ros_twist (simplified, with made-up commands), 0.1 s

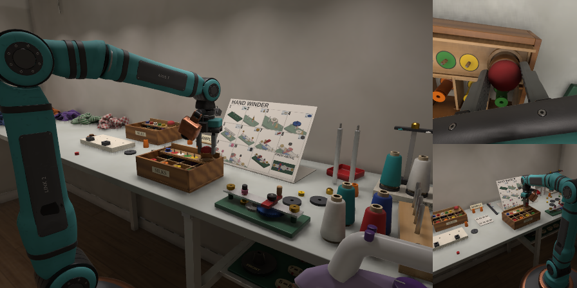R 575 89 911, 0 0 -100, 66 -75 0, 43. Base. Camera 62 -814 1220, 51 82 -26, 85 -53 -1

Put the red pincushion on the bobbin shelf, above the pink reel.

twist: {linear: {x: -0.002, y: 0.000, z: -0.026}, angular: {x: 0.00, y: 0.00, z: 0.00}}
gripper: {position: 0.034}
cmd_vel: {linear: {x: 0.000, y: 0.000}, angular: {z: 0.00}}
